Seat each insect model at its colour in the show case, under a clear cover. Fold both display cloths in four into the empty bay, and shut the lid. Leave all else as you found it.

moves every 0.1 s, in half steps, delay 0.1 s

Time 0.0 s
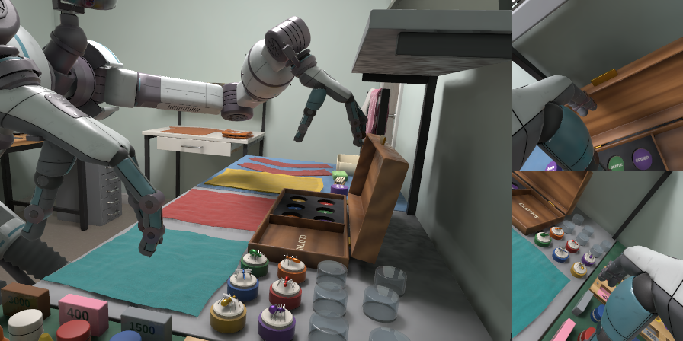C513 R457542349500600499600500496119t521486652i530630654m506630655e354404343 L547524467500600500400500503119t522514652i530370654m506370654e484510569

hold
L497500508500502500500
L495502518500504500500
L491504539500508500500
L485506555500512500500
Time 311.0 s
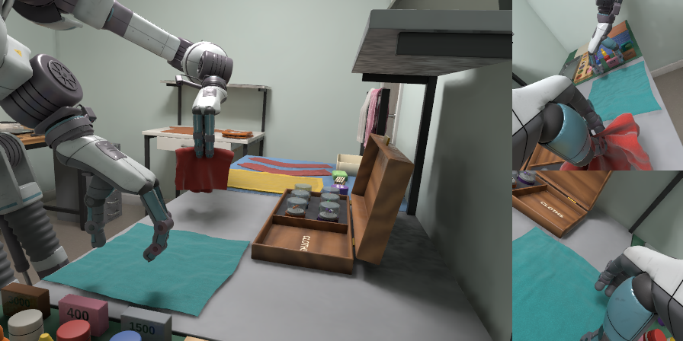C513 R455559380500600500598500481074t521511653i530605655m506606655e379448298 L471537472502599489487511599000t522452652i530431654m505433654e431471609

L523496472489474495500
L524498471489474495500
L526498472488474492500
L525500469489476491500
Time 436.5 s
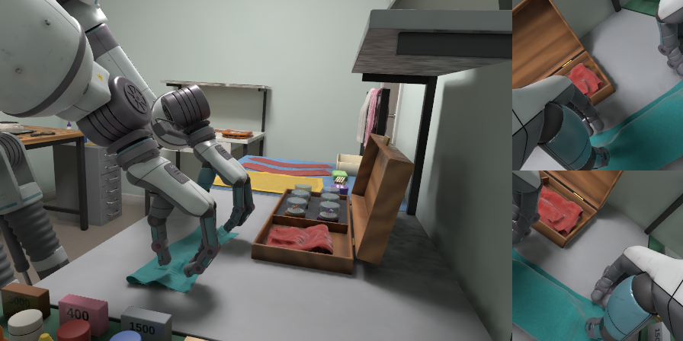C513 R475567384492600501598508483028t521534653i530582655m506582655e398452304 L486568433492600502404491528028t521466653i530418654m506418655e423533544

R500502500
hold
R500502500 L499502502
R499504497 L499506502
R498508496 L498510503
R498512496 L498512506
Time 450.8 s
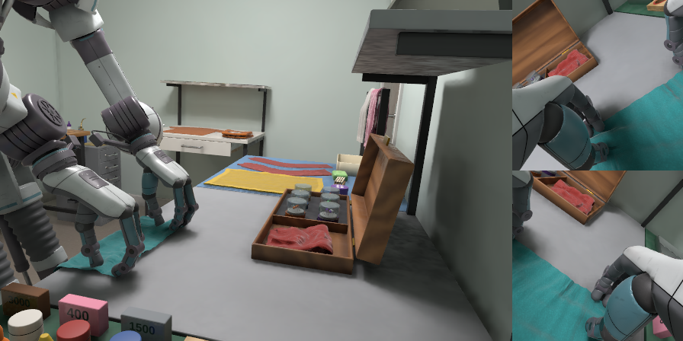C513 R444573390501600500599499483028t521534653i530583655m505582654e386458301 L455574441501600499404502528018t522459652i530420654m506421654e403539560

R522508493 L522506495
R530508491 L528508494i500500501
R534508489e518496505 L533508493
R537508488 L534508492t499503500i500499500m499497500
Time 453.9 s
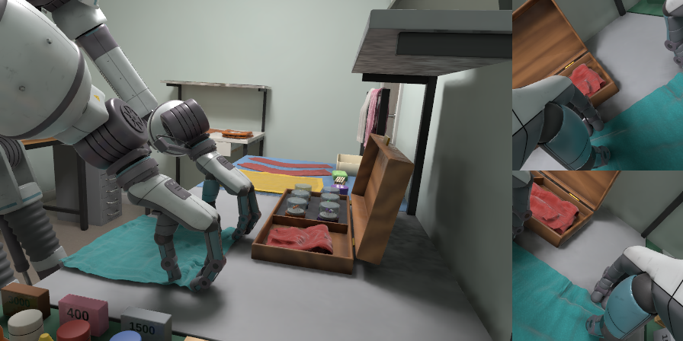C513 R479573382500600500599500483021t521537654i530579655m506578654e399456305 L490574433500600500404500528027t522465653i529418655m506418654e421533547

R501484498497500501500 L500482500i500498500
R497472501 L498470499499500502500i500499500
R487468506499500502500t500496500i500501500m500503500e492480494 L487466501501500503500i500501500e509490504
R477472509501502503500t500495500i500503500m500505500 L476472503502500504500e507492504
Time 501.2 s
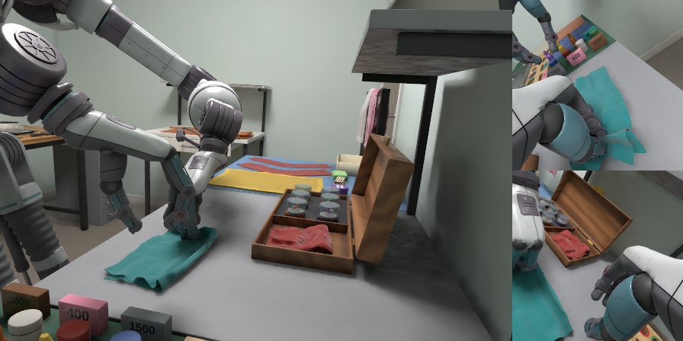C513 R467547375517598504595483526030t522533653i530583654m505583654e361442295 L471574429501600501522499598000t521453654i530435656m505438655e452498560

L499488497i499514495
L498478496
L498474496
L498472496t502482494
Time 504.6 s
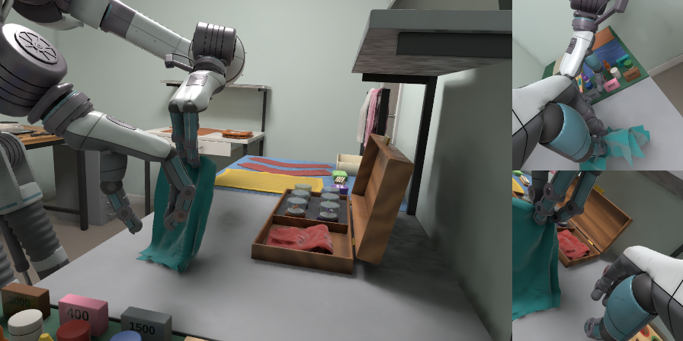C513 R467547375517598504595483526030t522533653i530583654m505583654e361442295 L472531420500600500506500600000t521453654i530436655m506439655e462482557

L512460503500476500500
L512458503500478500500
L512458503500478500500
L513462502500476500500
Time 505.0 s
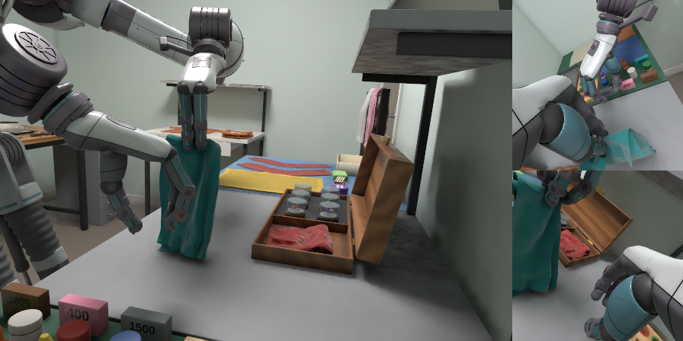C513 R467547375517598504595483526030t522533653i530583654m505583654e361442295 L474523421500600500490500599000t521453654i530436655m506439655e463479559

L514472504500476500500
L516484508500476500500
L518490509500476500500
L518490509500476500500
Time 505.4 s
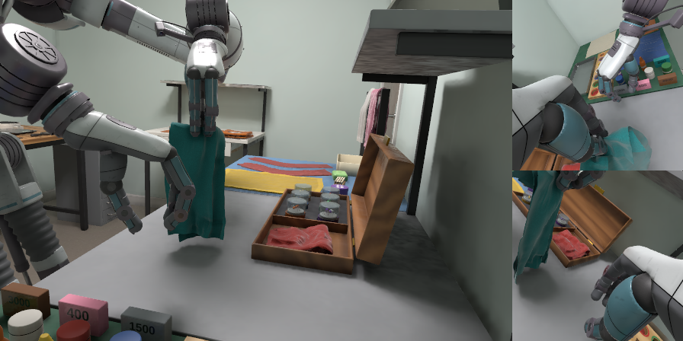C513 R467547375517598504595483526030t522533653i530583654m505583654e361442295 L477517422500600500473500596000t521453654i530436655m506439655e463477559

L518490509501476498500
L518490509501476498500
L518492509500476500500
L518492509500474500500e501496503
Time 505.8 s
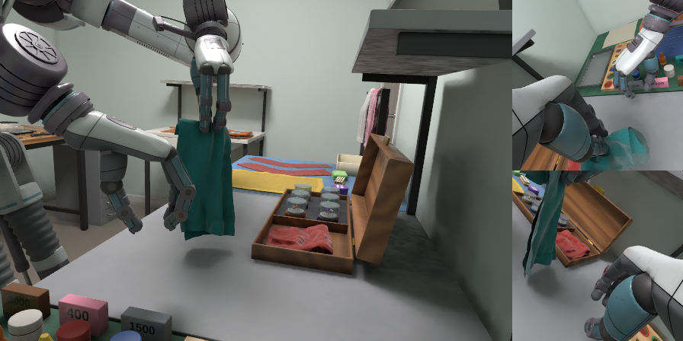C513 R467547375517598504595483526030t522533653i530583654m505583654e361442295 L481515424500600500457500590000t521453654i530436655m506439655e463478560

L517492511500474500500
L518490509501476498500
L518492509500476500500
L518490509500476500500
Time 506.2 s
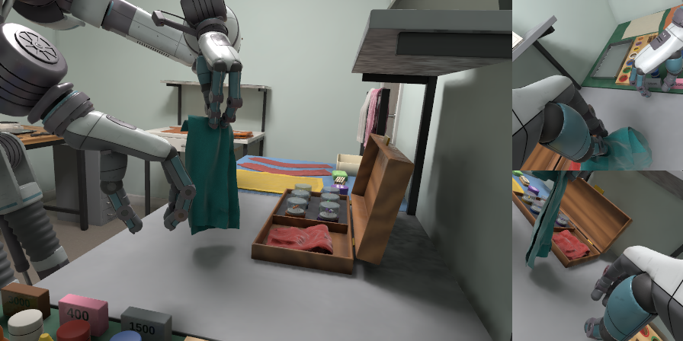C513 R467547375517598504595483526030t522533653i530583654m505583654e361442295 L484513426500600500442500582000t521453654i530436655m506439655e463477560

L518490509500476500500
L518490509501476498500
L518492509501476498500
L518492509500476500500
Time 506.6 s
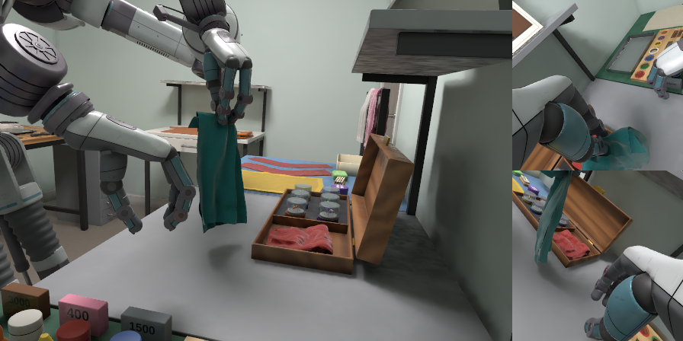C513 R467547375517598504595483526030t522533653i530583654m505583654e361442295 L488511428500600500429500571000t521453654i530436655m506439655e463478560

L519494510500476500500
L524496511499474497500
L525498509499474497500
L526498508499476497500e504498491
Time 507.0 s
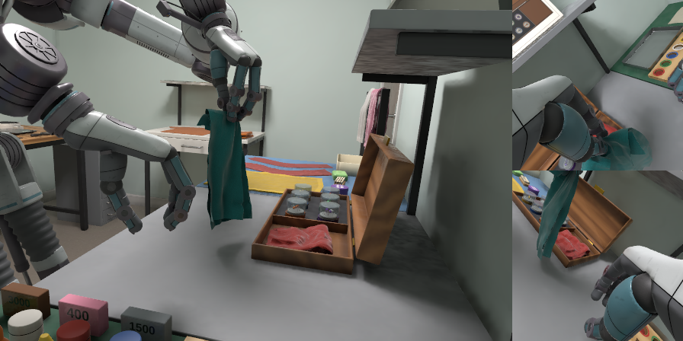C513 R467547375517598504595483526030t522533653i530583654m505583654e361442295 L492510430501600500418501558000t521453654i530436655m506439655e463479558

L526498508499476497500e507496490
L528498509501476496500
L526500508499476497500
L526498508499476497500
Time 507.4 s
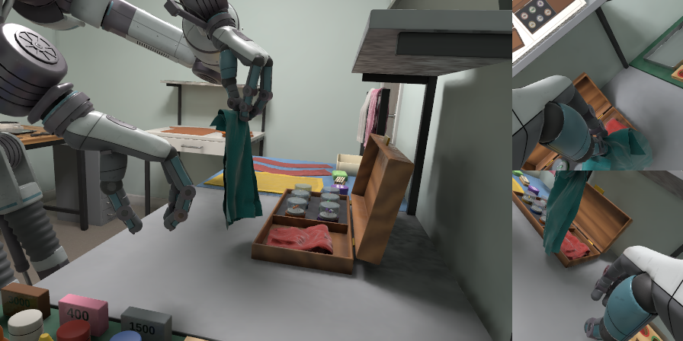C513 R467547375517598504595483526030t522533653i530583654m505583654e361442295 L497510431502600499410503543000t521453654i530436655m506439655e464479557

L526498508499476497500
L523500508499478497500
L519500508499482497500
L511500505499488497500
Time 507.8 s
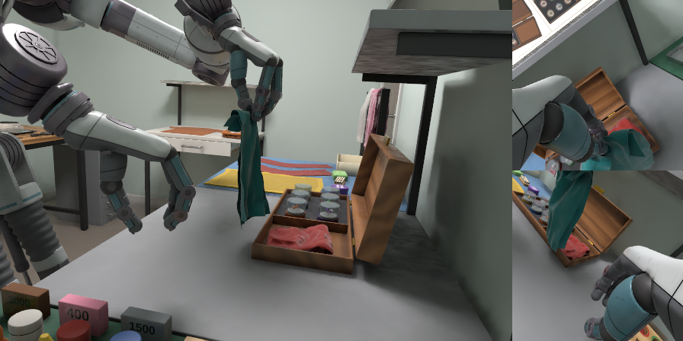C513 R467547375517598504595483526030t522533653i530583654m505583654e361442295 L503509433504600499404504528000t521453654i530436655m506439655e464480554

L506500502
L503500499501498498500
hold
hold
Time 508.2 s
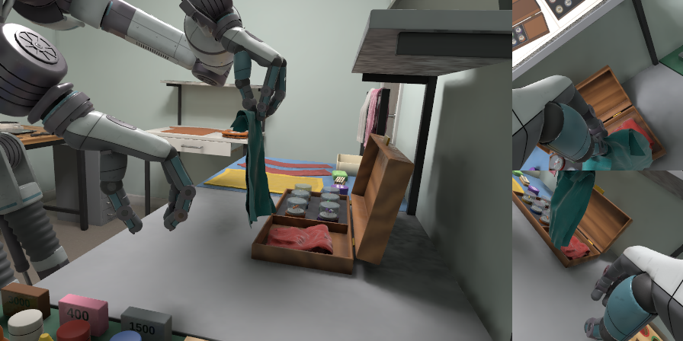C513 R467547375517598504595483526030t522533653i530583654m505583654e361442295 L504509434505600499403506522000t521453654i530436655m506439655e464480553

hold
hold
hold
hold
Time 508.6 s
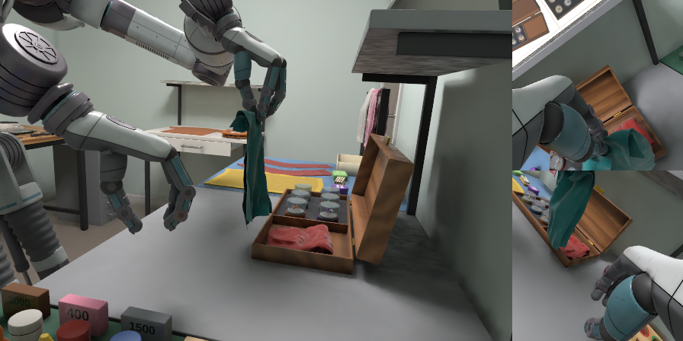C513 R467547375517598504595483526030t522533653i530583654m505583654e361442295 L504509434506600499403506522000t521453654i530436655m506439655e465480553

hold
hold
hold
L504500501
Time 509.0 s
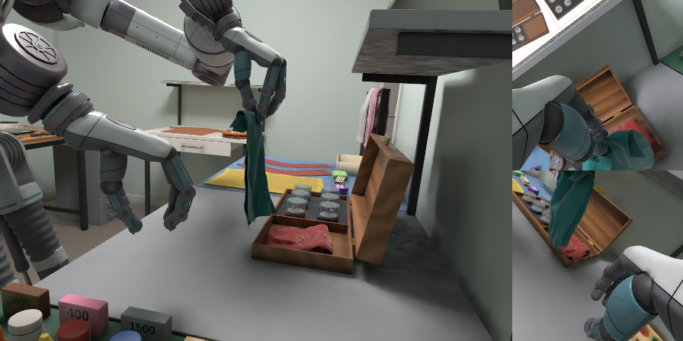C513 R467547375517598504595483526030t522533653i530583654m505583654e361442295 L504509434506600499403506522000t521453654i530436655m506439655e465480553

L510500499
L517502497499500497500
L522502495
L525504495498500496500
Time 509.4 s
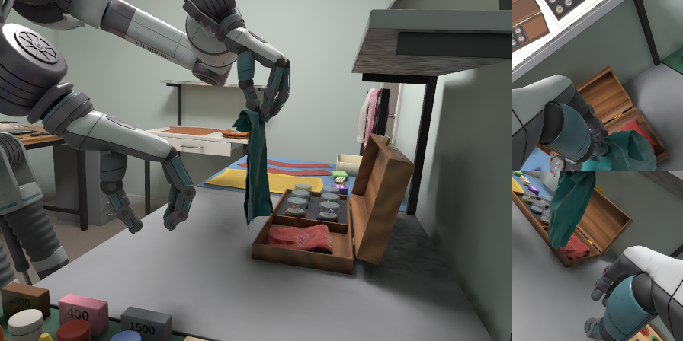C513 R467547375517598504595483526030t522533653i530583654m505583654e361442295 L507510433507600499403507522000t521453654i530436655m506439655e465480553

L527502496e501494498
L527508496498500496500e501494498
L528508494
L525514495499500497500
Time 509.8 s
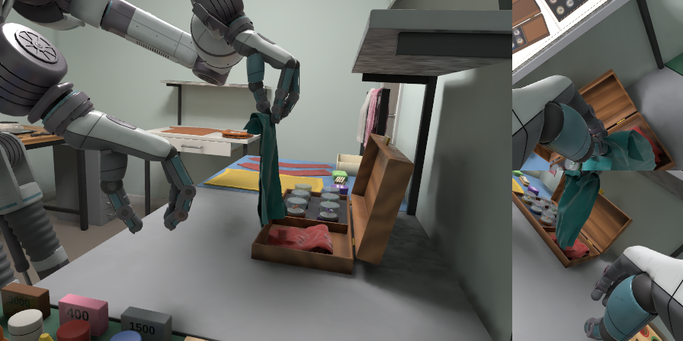C513 R467547375517598504595482526030t522533653i530583654m505583654e361442295 L512510432509600498403509522000t521453654i530436655m506439655e465479552

L523514494501500496500
L522514495499500494500
L522516495
L522516495
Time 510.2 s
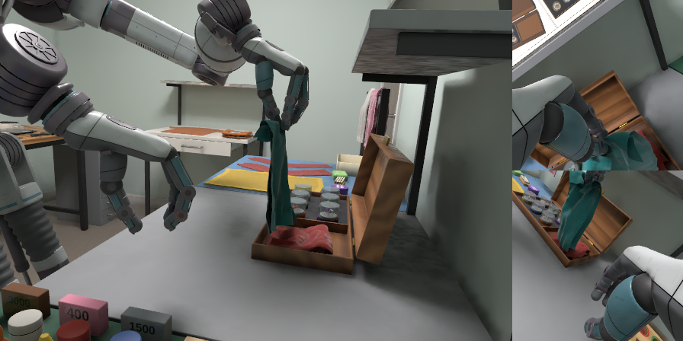C513 R467547375517598504595483526030t522533653i530583654m505583654e361442295 L517513431511599498403511522000t521453654i530436655m506439655e465480551

L523518494499500497500
L523520494
L521520494498500496500
L521518497
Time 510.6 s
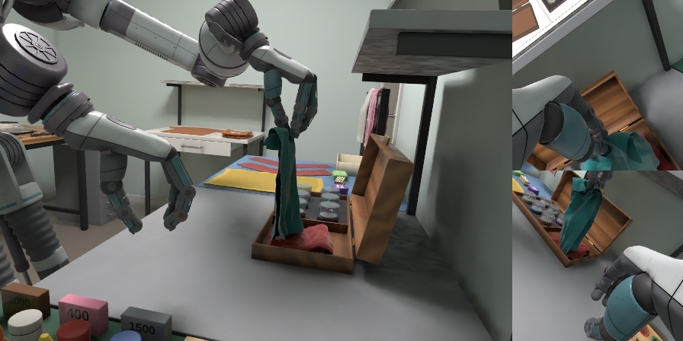C513 R467547375517598504595483526030t522533653i530583654m505583654e361442295 L522517430512599498403512522000t521453654i530436655m506439655e465482550

L519520496499500497500
L521518494501500496500e502502494
L521520494e501502496
L521518494498500496500e499504494
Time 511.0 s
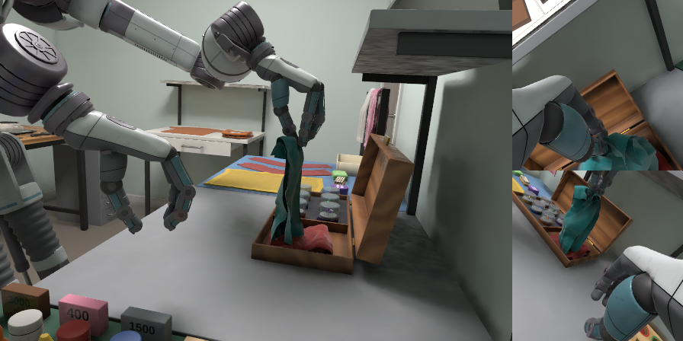C513 R467547375517598504595483526030t522533653i530583654m505583654e361442295 L526521429515599497404515522000t521453654i530436655m506439655e464483549

L521520494
L519520496499500497500
L521520497499500497500
L522518495498500496500
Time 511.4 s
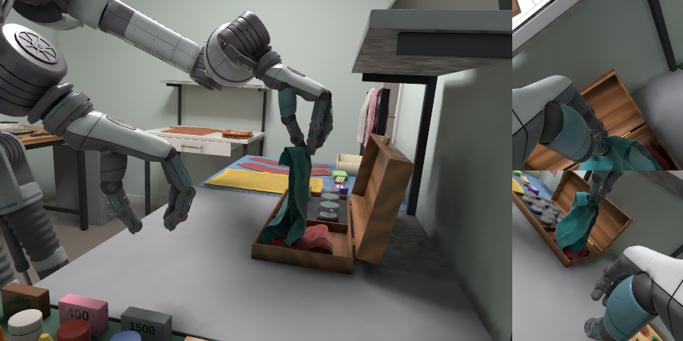C513 R467547375517598504595483526030t522533653i530583654m505583654e361442295 L530525429516599497404516522000t521453654i530436655m506439655e464484547

L521520494
L519520496499500497500
L519520496501500496500
L521520494
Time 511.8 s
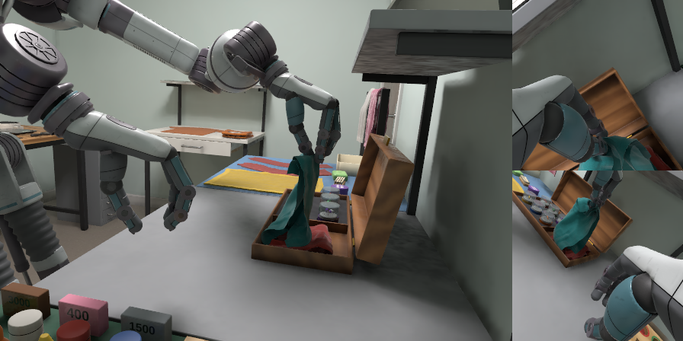C513 R467547375517598504595483526030t522533653i530583654m505583654e361442295 L534529428518598496404518522000t521453654i530436655m506439655e464486546

L521520494499500497500
L521520494498500496500e500502493
L519520496e502502494
L521518494
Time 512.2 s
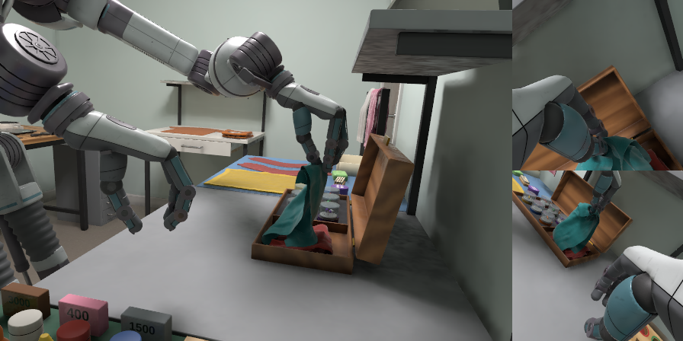C513 R467547375517598504595483526030t522533653i530583654m505583654e361442295 L539533426520598496405520522000t521453654i530436655m506439655e463487544

L519520496499500497500
L519518496
L519518496499500497500
L515514496
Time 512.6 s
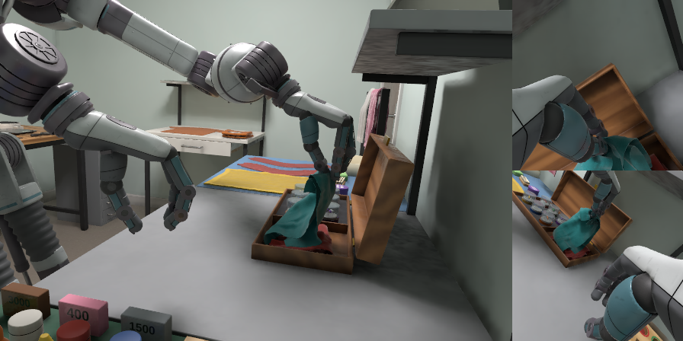C513 R467547375517598504595483526030t522533653i530583654m505583654e361442295 L543537426521598496405522522000t521453654i530436655m506439655e463488542

L509510497499500497500
hold
hold
hold
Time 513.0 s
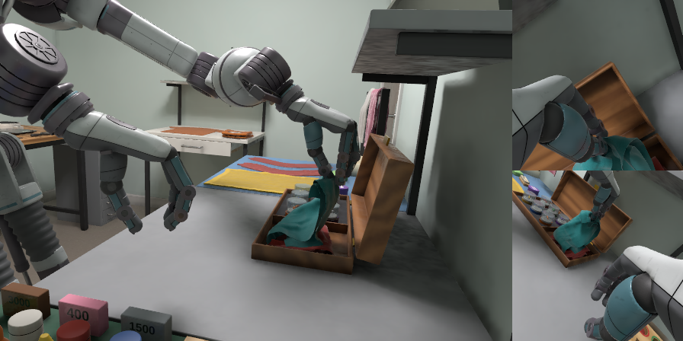C513 R467547375517598504595483526030t522533653i530583654m505583654e361442295 L544538425522597495405523522000t521453654i530436655m506439655e463489541

L502500501
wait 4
L501502498498500499500
L504506498498500496500
L507512497499500494500
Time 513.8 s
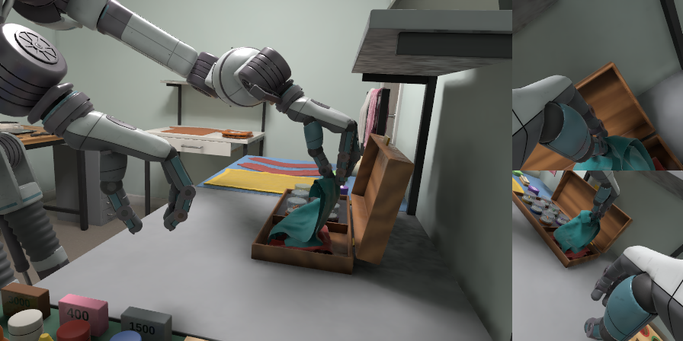C513 R467547375517598504595483526030t522533653i530583654m505583654e361442295 L545538425523597495405523522000t521453654i530436655m506439655e463489541

L508514498498500492500
L511518498498500489500
L513520499496500488500
L511520498496500488500
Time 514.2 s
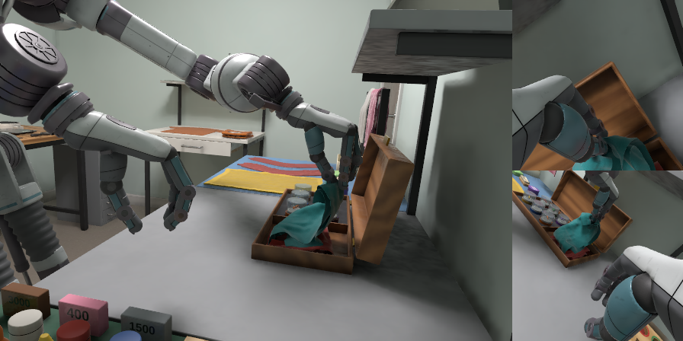C513 R467547375517598504595483526030t522533653i530583654m505583654e361442295 L547541425528596494407528521000t521453654i530436655m506439655e462492541

L511518498498500489500e494510498
L509520497499500490500
L511516498498500492500
L506516499497500493500
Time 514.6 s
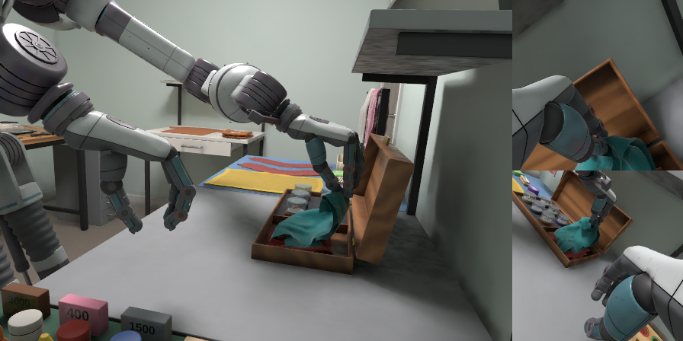C513 R467547375517598504595483526030t522533653i530583654m505583654e361442295 L549544424535593492409536521000t521453654i530436655m506439655e461494540

L504510501
L503504499499498497500
hold
hold
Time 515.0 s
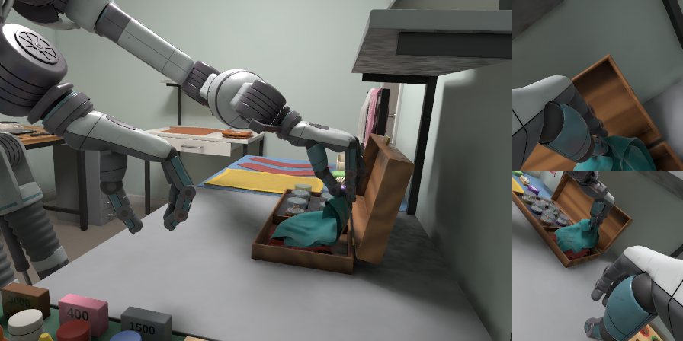C513 R467547375517598504595483526030t522533653i530583654m505583654e361442295 L550547424538592492410539520000t521453654i530436655m506439655e459496540

hold
hold
hold
L496496502
L493492503501500503500
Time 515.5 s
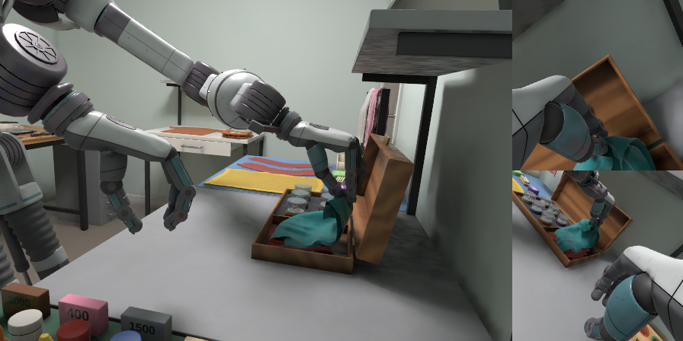C513 R467547375517598504595483526030t522533653i530583654m505583654e361442295 L550547424538592492410539520000t521453654i530436655m506439655e459497539

L489484502501500506500
L486478503502500508500
L482474505503502509500
L482472505503500509500
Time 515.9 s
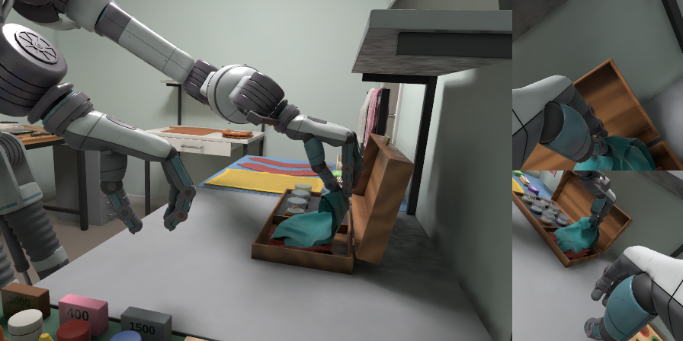C513 R467547375517598504595483526030t522533653i530583654m505583654e361442295 L548544424535594493409535520000t521453654i530436655m506439655e460495540

L481472504503500509500e511478509
L479474503502500511500e512478508
L481472504501500510500e509478508
L482472505502500508500
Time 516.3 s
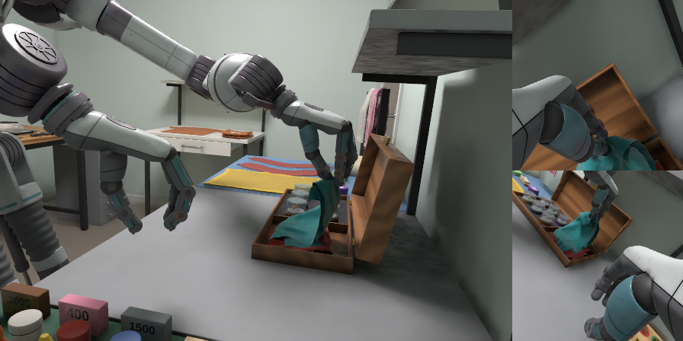C513 R467547375517598504595483526030t522533653i530583654m505583654e361442295 L543538425528596494407529521000t521453654i530436655m506439655e462491542

L481472504502500508500
L478478505502500508500
L478476505501500506500
L479474506501500506500
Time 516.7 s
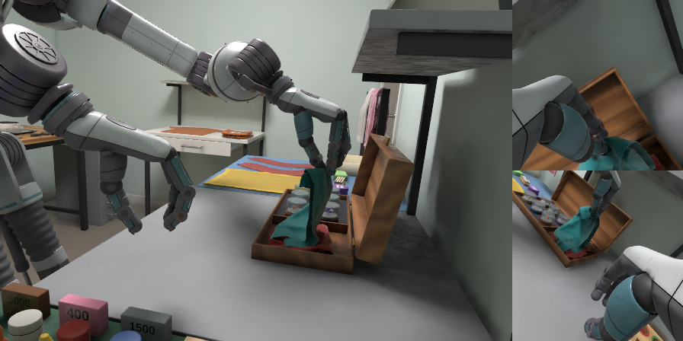C513 R467547375517598504595483526030t522533653i530583654m505583654e361442295 L539533426523597495405524521000t521453654i530436655m506439655e463489544

L479474506503500507500
L479472506503500507500
L479474506501500506500
L479476503501500506500
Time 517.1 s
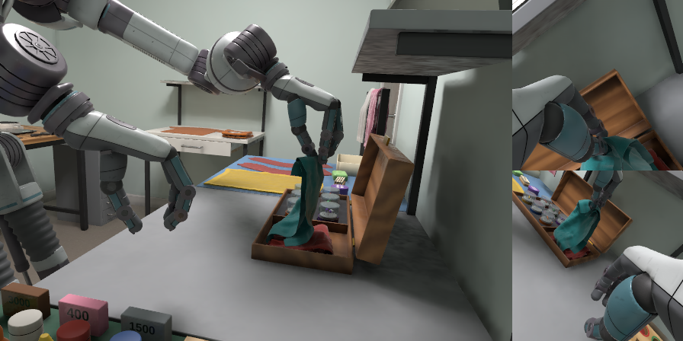C513 R467547375517598504595483526030t522533653i530583654m505583654e361442295 L535528427520598496404520521000t521453654i530436655m506439655e463487546

L478476505501500506500e508484506
L478474505501500506500
L478476507501500506500
L478476505501500506500
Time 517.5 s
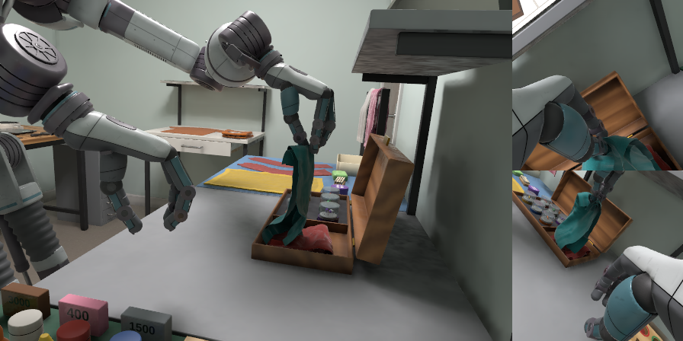C513 R467547375517598504595483526030t522533653i530583654m505583654e361442295 L530523428516599496404517521000t521453654i530436655m506439655e464484547

L478476505502500504500
L477478506502500504500
L475478505502500504500
L475478505501500506500
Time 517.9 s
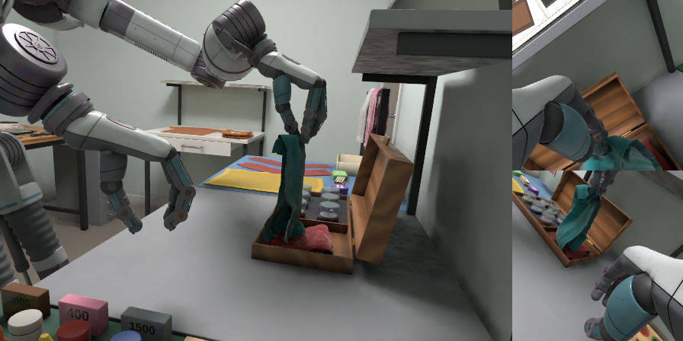C513 R467547375517598504595483526030t522533653i530583654m505583654e361442295 L526519430514599497403514522000t521453654i530436655m506439655e465483548

L475478505
L477478506501500506500
L475478505e504484505
L475478505502500504500
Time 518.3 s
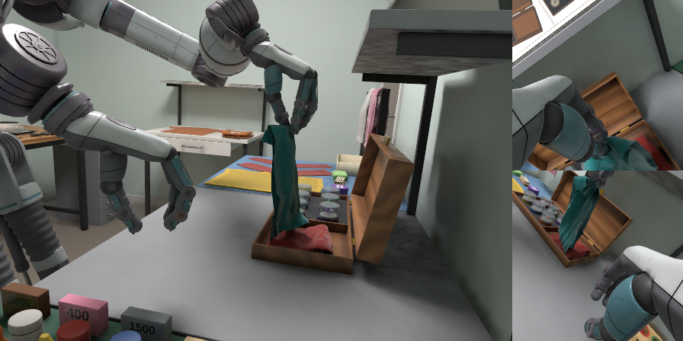C513 R467547375517598504595483526030t522533653i530583654m505583654e361442295 L520514431511599498403511522000t521453654i530436655m506439655e465481550

L474482507502500504500
L474486507
L471490507501500503500
L468494508501500503500
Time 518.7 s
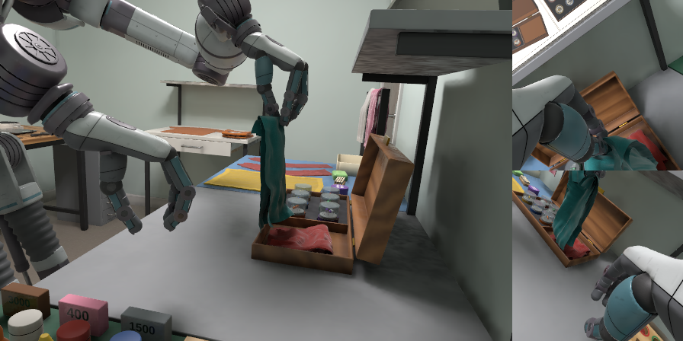C513 R467547375517598504595483526030t522533653i530583654m505583654e361442295 L515511432509600498403509522000t521453654i530436655m506439655e465479551

L468498508501500503500
L468498508501500503500
L468496508502500504500
L467498507e500496507
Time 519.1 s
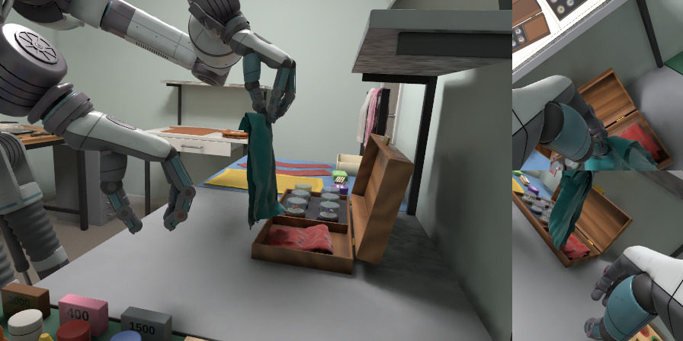C513 R467547375517598504595483526030t522533653i530583654m505583654e361442295 L509510433508600498403508522000t521453654i530436655m506439655e464480552

L470502506501500503500
L475510505
L482518505
L489526502
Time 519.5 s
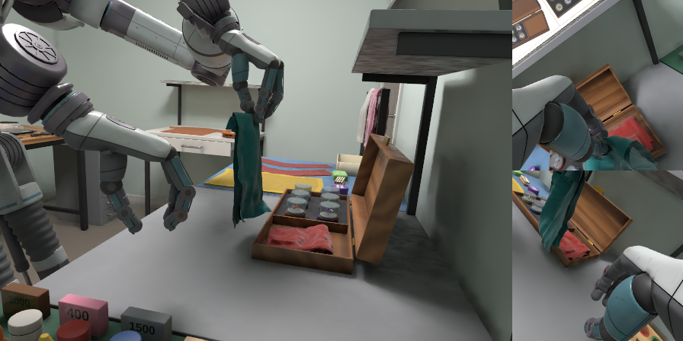C513 R467547375517598504595483526030t522533653i530583654m505583654e361442295 L503511435506600499403506522000t521453654i530436655m506439655e464481554

L500528500
L511524498
L522518495499500497500
L528514494
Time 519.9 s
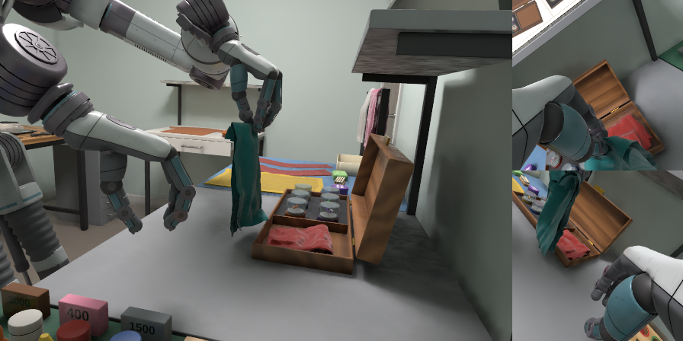C513 R467547375517598504595483526030t522533653i530583654m505583654e361442295 L503516434506600499403506522000t521453654i530436655m506439655e462483554

L529514493499500497500
L529514493498500496500e502498497
L529516493499500494500
L530512494499500494500
